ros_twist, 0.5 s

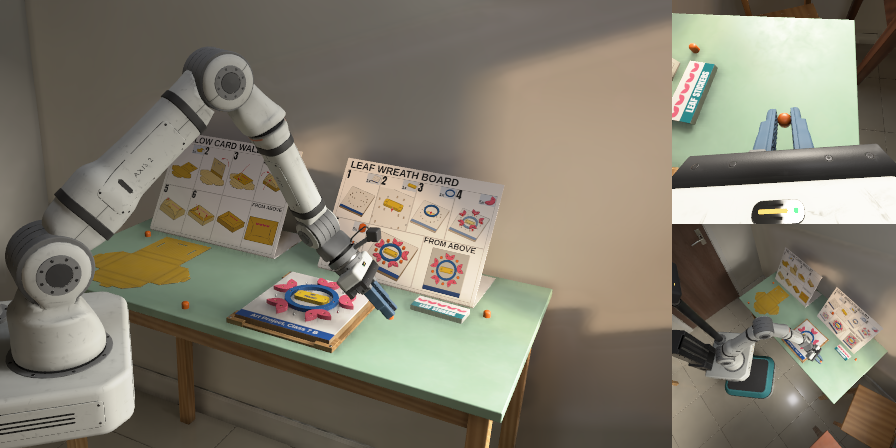R 678 57 860, 59 -39 -71, -55 -84 0, 16. Camera 174 -1041 1488, 31 89 -35, 95 -31 4

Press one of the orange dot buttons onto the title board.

twist: {linear: {x: -0.112, y: 0.184, z: -0.017}, angular: {x: 0.00, y: 0.01, z: 0.19}}
gripper: {position: 0.009}
